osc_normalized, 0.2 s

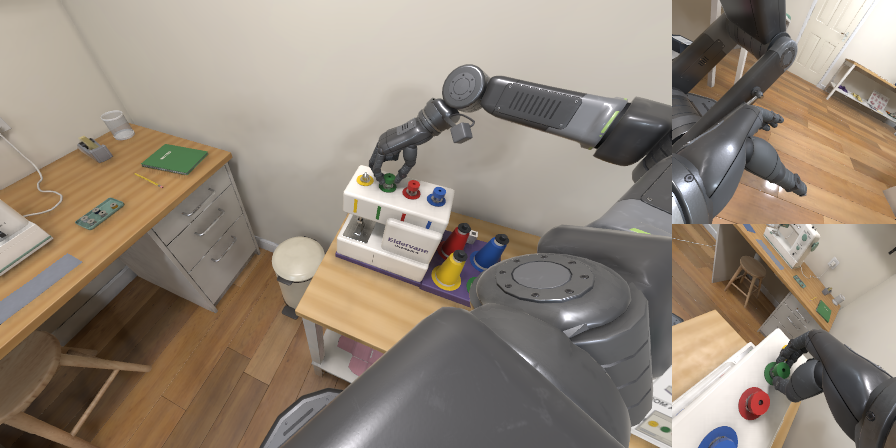R 362 -441 1023, -1 0 -100, 70 71 -1, 18, tips 15 31 124, 23 64 125, 6 64 125, -10 40 61, -21 40 55. L -83 334 539, -77 44 -47, 51 86 -3, 96, tips 15 12 123, 21 -106 124, 4 -106 125, -13 -107 122, -28 -104 102. Base. Head -37 49. Camera 58 -49 1419, 51 -40 -76, -61 -80 1

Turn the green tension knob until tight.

[-0.003, 0.000, -0.001, -0.010, -0.004, -0.493, 0.93, -0.005, -0.031, 0.024, 0.004, 0.014, 0.007, -0.001, 0.013, 0.006, 0.000, 0.000, -0.006, -0.003, -0.004, -0.009, 0.000, 0.000, 0.000, 0.000, 0.000, 0.000, -1.00, 0.000, 0.000, 0.000, 0.000, 0.000, 0.000, 0.000, 0.000, 0.000, 0.000, 0.000, 0.000, 0.000, 0.000, 0.000, 0.000, 0.000, 0.000, 0.000, 0.000]
